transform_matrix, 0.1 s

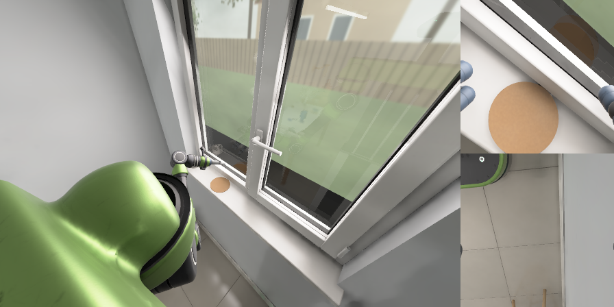R 364 -220 804, 0 0 -100, 100 0 0, 126, tips 0 -75 146, 12 74 147, -12 74 147. L 511 617 1186, 70 15 -70, 48 -83 30, 106, tips 0 62 145, 12 -61 146, -12 -61 146. Head 45 38. Camera 94 63 1803, 56 56 -61, 70 -71 0
right matrix: 0.000 1.000 0.000 0.364 1.000 0.000 -0.001 -0.220 -0.001 0.000 -1.000 0.804; gripper: 0.126; thumb: 0.000 -0.075 0.146; index: 0.012 0.074 0.147; middle: -0.012 0.074 0.147
left matrix: 0.533 0.476 0.699 0.511 0.543 -0.826 0.149 0.617 0.649 0.300 -0.699 1.186; gripper: 0.106; thumb: 0.000 0.062 0.145; index: 0.012 -0.061 0.146; middle: -0.012 -0.061 0.146
head: 0.781 0.659

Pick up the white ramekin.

right matrix: 0.000 1.000 0.001 0.364 1.000 0.000 0.000 -0.220 0.000 0.001 -1.000 0.803
left matrix: 0.528 0.574 0.626 0.518 0.562 -0.789 0.248 0.685 0.636 0.221 -0.739 1.170; index: 0.012 -0.061 0.147; middle: -0.012 -0.061 0.147
